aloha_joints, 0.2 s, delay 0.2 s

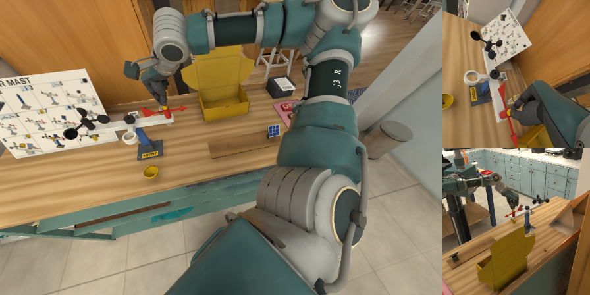R joints 127 61 -119 116 82 -58 44, 523 -184 242, 0 -1 -100, 97 24 0, 0, tips 13 41 124, 17 51 126, 6 44 70, -10 40 62, -21 40 56. Torso joints 721. Base. Head -44 56. Camera 98 -52 561, 41 -38 -83, -69 -73 0
[2.217, 1.063, -2.080, 2.033, 1.428, -1.011, 0.775, 0.00, 0.013, 0.041, 0.124, 0.017, 0.051, 0.126, 0.006, 0.044, 0.070, -0.010, 0.040, 0.062, -0.021, 0.040, 0.056, 0.721, 0.000, 0.000, 0.000, -0.759, 0.975]

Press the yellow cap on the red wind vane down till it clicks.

[2.213, 1.067, -2.068, 2.032, 1.437, -1.022, 0.768, 0.00, 0.016, 0.046, 0.123, 0.018, 0.045, 0.123, 0.006, 0.044, 0.068, -0.010, 0.041, 0.061, -0.021, 0.040, 0.056, 0.720, 0.000, 0.000, 0.000, -0.757, 0.975]
